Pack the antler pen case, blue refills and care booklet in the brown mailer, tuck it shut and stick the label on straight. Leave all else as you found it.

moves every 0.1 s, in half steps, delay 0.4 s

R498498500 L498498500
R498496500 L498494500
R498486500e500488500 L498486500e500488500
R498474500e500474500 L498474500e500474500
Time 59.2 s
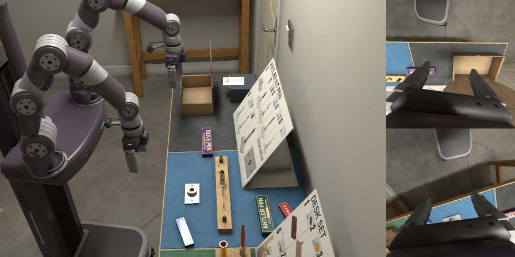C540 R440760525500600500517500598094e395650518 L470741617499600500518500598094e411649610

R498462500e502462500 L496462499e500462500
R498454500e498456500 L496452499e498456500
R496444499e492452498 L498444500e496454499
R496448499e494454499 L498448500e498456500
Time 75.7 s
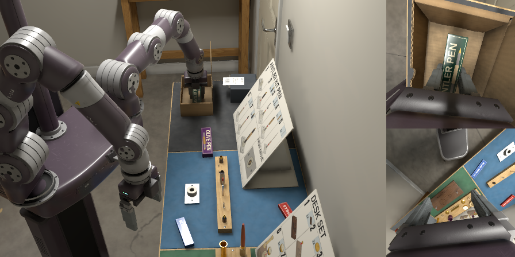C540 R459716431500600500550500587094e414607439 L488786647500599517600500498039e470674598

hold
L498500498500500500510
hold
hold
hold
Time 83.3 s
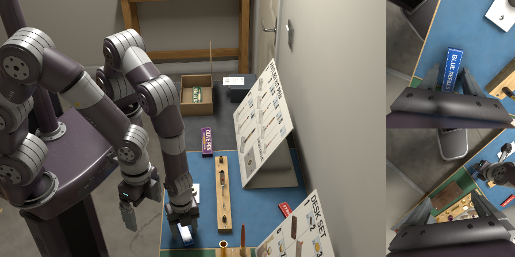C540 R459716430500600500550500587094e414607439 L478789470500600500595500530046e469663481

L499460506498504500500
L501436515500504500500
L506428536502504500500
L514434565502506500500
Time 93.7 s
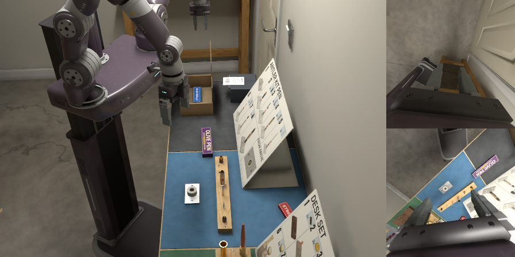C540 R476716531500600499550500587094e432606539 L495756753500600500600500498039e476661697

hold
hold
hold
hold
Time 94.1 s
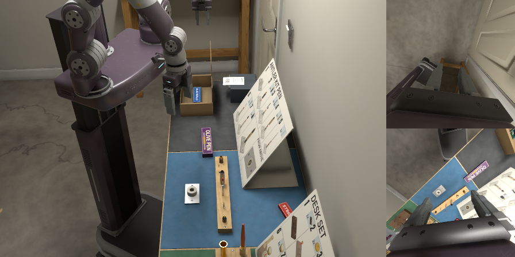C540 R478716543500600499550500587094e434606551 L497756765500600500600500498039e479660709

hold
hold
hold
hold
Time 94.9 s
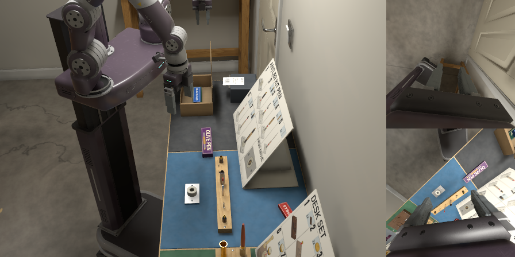C540 R479716543500600500550500587094e434606552 L498756765500600500600500498039e479661710

R483500455 L528502449
R475500435 L535500436
R469500417 L544502420500498500500
R467500411 L551504409
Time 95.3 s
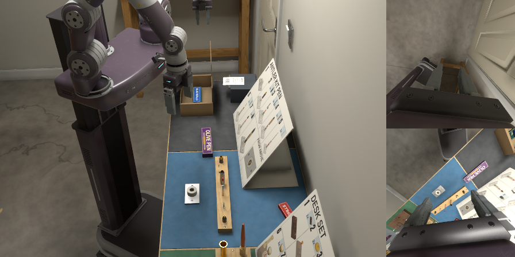C540 R478716542500600500550500587094e434606551 L499756763500600500600500498053e480659708

R468498415 L554506403
R471498426 L554506405
R479500448 L554506405
R487500468 L554506405498498500500
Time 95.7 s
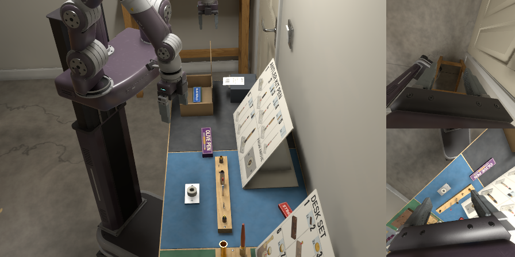C540 R473716528500600500550499587094e432606545 L507757749500600500600500499065e486652701

R493500484 L552508405
L552508405
L554506405
R497498497 L554504403498498498500
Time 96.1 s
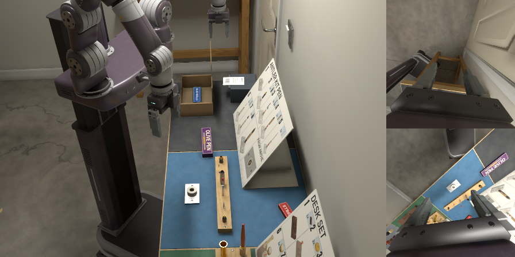C540 R468716515500600500550499587094e431607541 L518759731499600501600501499065e492648694

L554504403
L552506403
L554506403
L556506406
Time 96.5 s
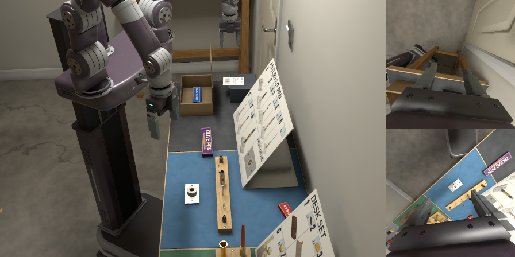C540 R468716514500600500550500587094e431607540 L529761712499600500600501500065e501646683

R498500500 L554506405498498500500
L554506405
L554506403
L554506403
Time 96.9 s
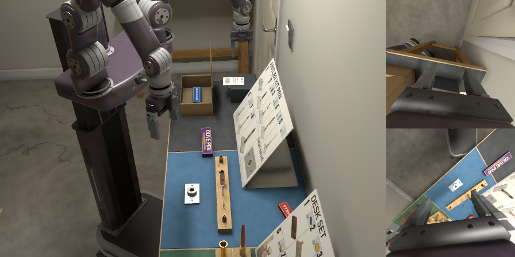C540 R468716513500600499550500587094e430607540 L541762691500600500600500501065e509646671

L554504405
L553504407498498498500
L547504416
L540504429
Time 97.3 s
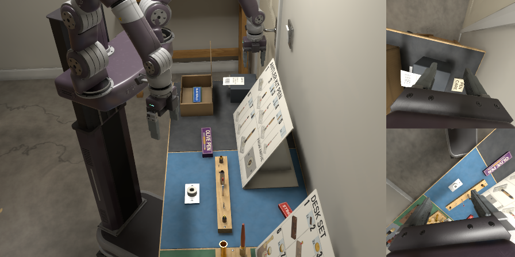C540 R468716513500600499550500587094e431607540 L553764671499600500600501502065e516648659

L530502447
L520500464
L511498480
L504498491
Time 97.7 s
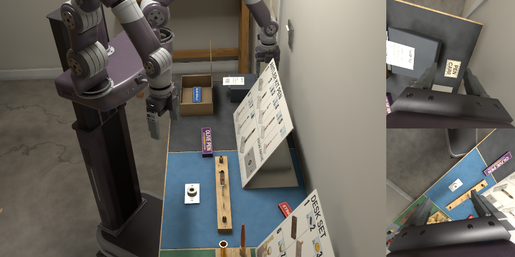C540 R468716513500600499550500587094e430607540 L564765652499600501600501503065e522653647

hold
hold
hold
hold
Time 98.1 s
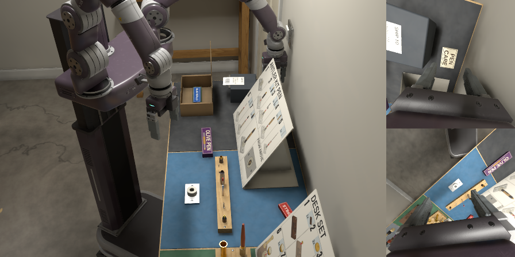C540 R468716513500600500550500587094e430607540 L569766644500600500600500503065e524655642

L498498502
R494498499
L496498501
L496498501
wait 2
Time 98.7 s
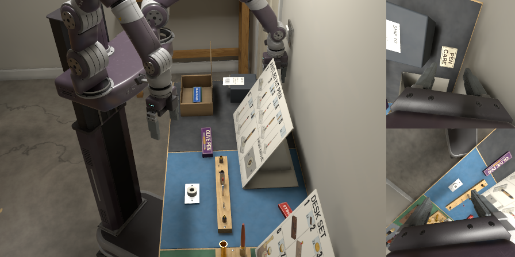C540 R468717513500600500550500587094e430607540 L570766644500600500600500503065e524655642

L496506499
L494520499
L492540498
L492556500
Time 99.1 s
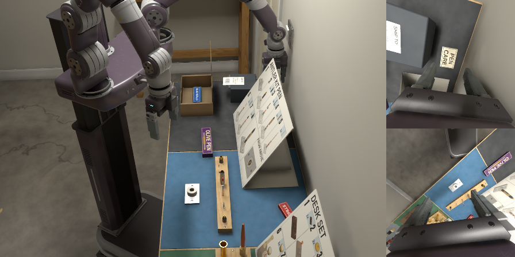C540 R467716513500600500550500587094e430607540 L569766644500600500600500503065e524655642

L490566500
L490566498
L492554498
L496538499
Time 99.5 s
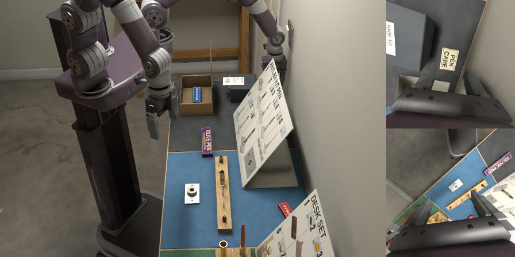C540 R467716513500600500550500587094e430607540 L568774644500600500600500503065e526662642

L498524502
L496518499
L498508500
L498502500500498500500
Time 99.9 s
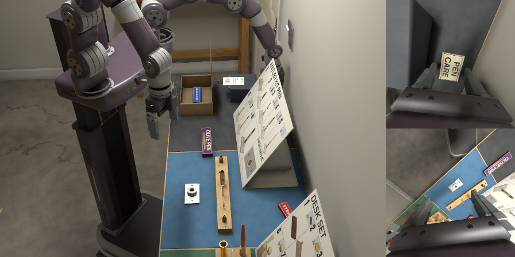C540 R468716513500600500550500587094e430607540 L567787644500600500600500503065e528672642

hold
hold
L498500500500500498482
hold
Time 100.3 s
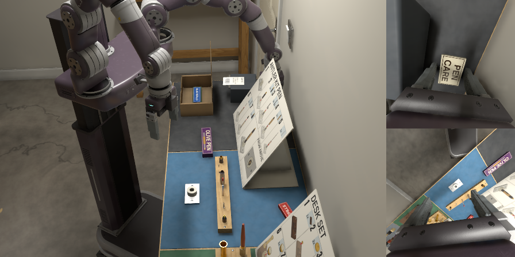C540 R467716513500600500550500587094e430607540 L567789644500600500600500503065e528674642

hold
hold
hold
L498488500
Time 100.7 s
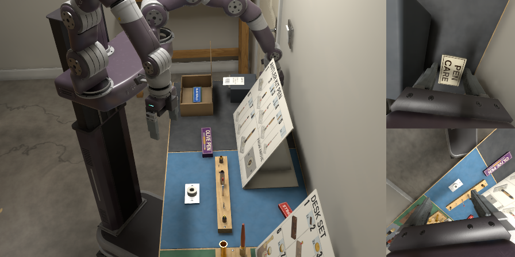C540 R467716513500600500550500587094e430607540 L567789644499600500600501504051e528674642

L498472500
L498446500
L496422501
L489406506
L477402511
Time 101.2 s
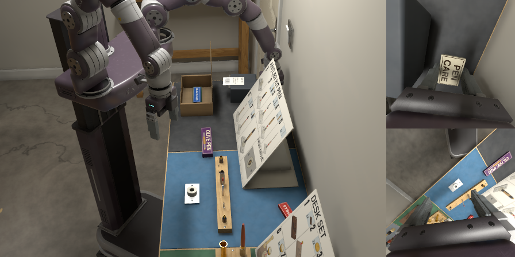C540 R468716513500600500550500587094e430607540 L567788644500600500600500504052e528673642

L460412522
L449430528
L456456525
L469474518
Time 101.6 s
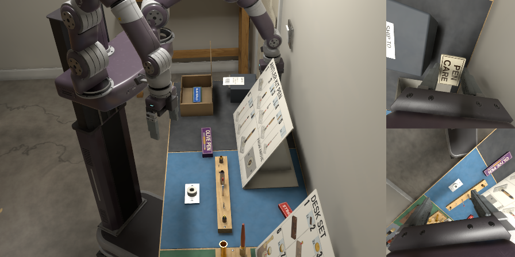C540 R467716513500600500550500587094e430607540 L565769645501600500600499504052e523655642

L484488509
L493494503
R498498500
hold
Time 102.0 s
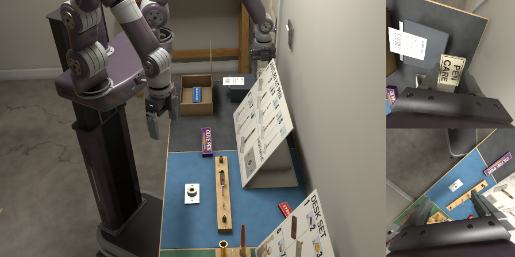C540 R467716513500600500550500587094e430607540 L557759650501600500600499504052e517644645

hold
hold
B497501503
B489505513
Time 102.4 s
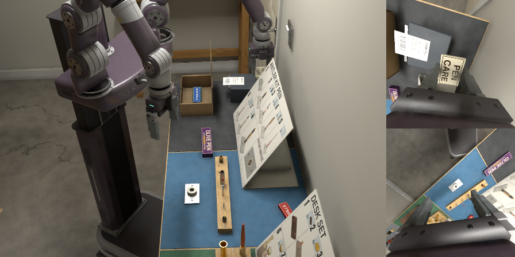C540 R468716513500600500550500587094e430607540 L556758650500600500600500504052e517643645

B478509526
B467514539
B456517551
L494498509498500500500 B448520561
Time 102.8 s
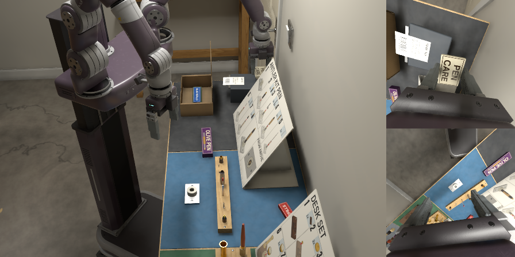C540 R468716514500600500549500587094e430607541 L556758651500600500600500505052e516643646

B442522567
B439523571
B439523571
L499496496 B441522569
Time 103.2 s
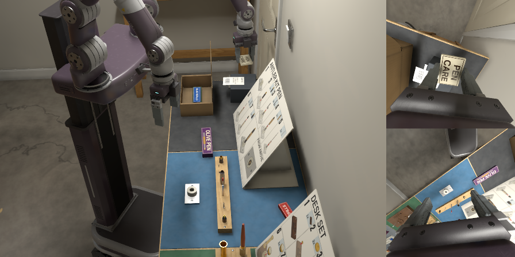C540 R468716534500600500538500593094e427606554 L538758681500600500599500517052e502643667

B446520563
B453517555
B462515545
B473511532
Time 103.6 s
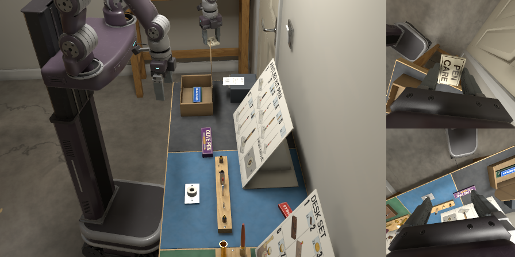C540 R464716567500600499518501598094e421607577 L502758726500600500593500537052e470643704

B485506518
hold
hold
hold
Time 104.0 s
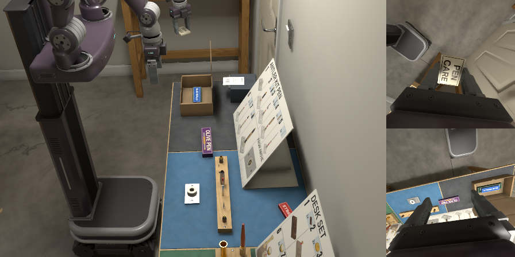C540 R455716591501600499502501600094e410607597 L467758754501600500586500552052e435643730

hold
hold
hold
hold
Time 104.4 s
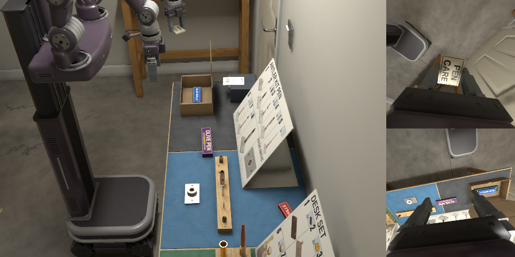C540 R456716592500600500501500600094e410607598 L466758755500600500585500553052e433643732

hold
hold
L500498484500502500500
L501500467500504500500
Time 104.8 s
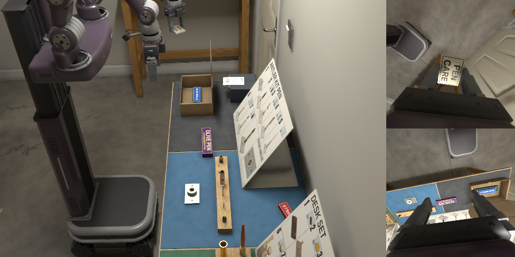C540 R455716593500600500501500600094e409607598 L465758755500600500585500553052e433643732

L504502444500508500500
L507504424500512500500
L511504406500514500500
L513506394498516500500
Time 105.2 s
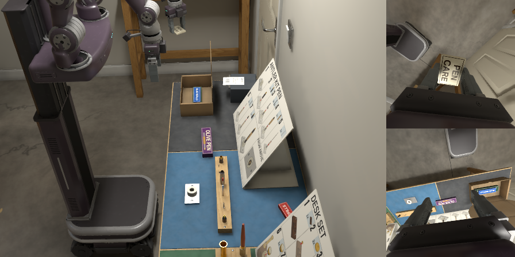C540 R456716592500600500501500600094e410607598 L466758753500600500586500552052e433643731

L513506388498516500500
L513506388498516500500
L513506388498516500500
L512506390498516500500
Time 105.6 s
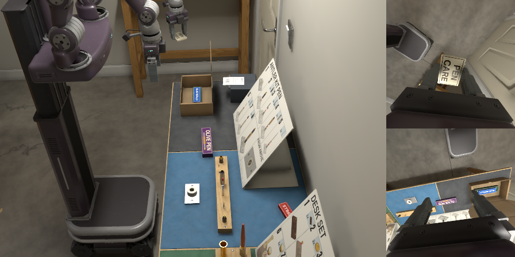C540 R455716592500600500501500600094e409607598 L469760734500600501590500543052e437641719

L512506390498516500500
L513506388498516500500
L515506388498516500500
L515506388498516500500
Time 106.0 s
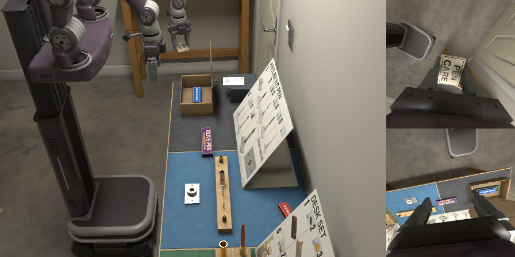C540 R455716592500600500501500600094e409607598 L472761713500600501594500533052e440641708

L513508388498516500500
L512506390496516499500
L512506390496516499500
L512506392498516500500
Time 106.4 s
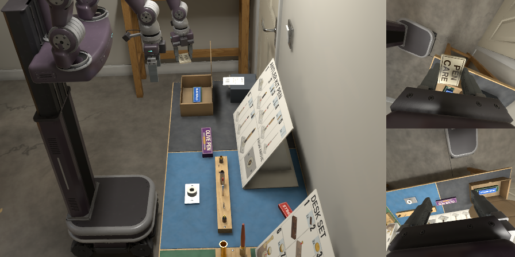C540 R455716592500600500501500600094e409607598 L475763690500600501598500522052e443643693

L512506400498514500500
L511506414498512500500
L508504438498510500500
L505500460498506500500
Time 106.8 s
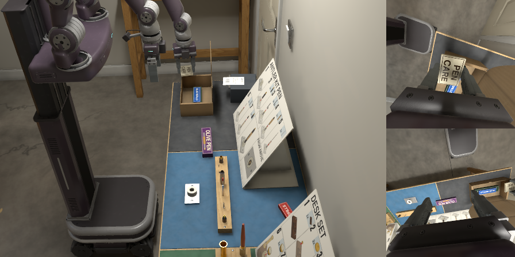C540 R455716592500600500501500600094e409607598 L479765664500600501600500509052e443648675

L500498480498504500500
L499498494
hold
hold
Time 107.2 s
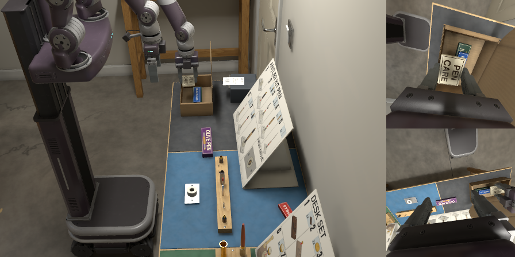C540 R455716592500600500501500600094e409607598 L481766651500600501600500502052e443651668

L500498500
L500500500
L506506499
L516514500
L531528497500502500500
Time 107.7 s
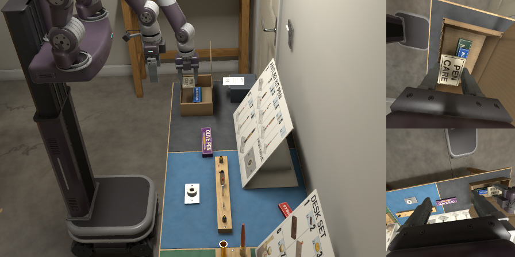C540 R455716592500600500501500600094e409607598 L481766649500600500600500501052e443652666

L538542496
L530546496500502498500
L513542499
L502532500
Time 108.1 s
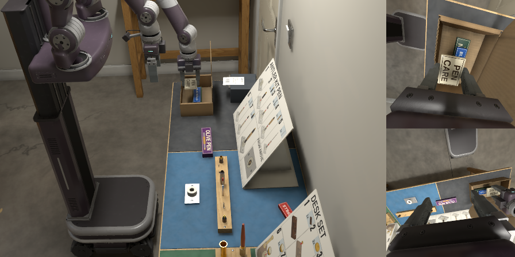C540 R455716592500600500501500600094e409607598 L485770648499600500600501500052e446657666

L498522502
L498510502
hold
hold
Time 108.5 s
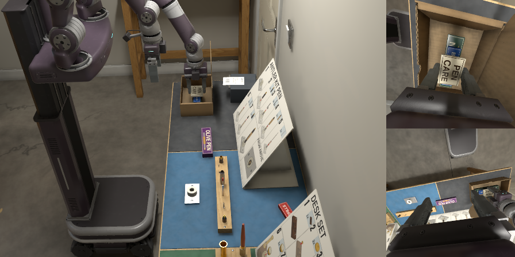C540 R455716592500600500501500600094e409607598 L489779648500600500600500499052e449667665

L500498502
hold
hold
hold
